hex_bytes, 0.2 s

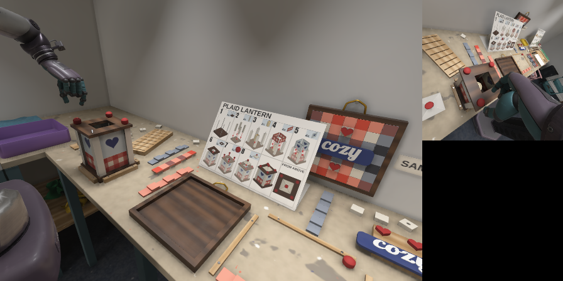R -487 184 710, -10 99 1, 99 10 -7, 24, tips 15 20 125, 14 76 125, 6 43 74, -10 40 66, -21 39 59. Base. Camera 466, 2 41 91, 100 -4 0

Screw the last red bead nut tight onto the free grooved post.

80B7FC7EA800800800C1B800800800800800800800800800800800800800800800800800800
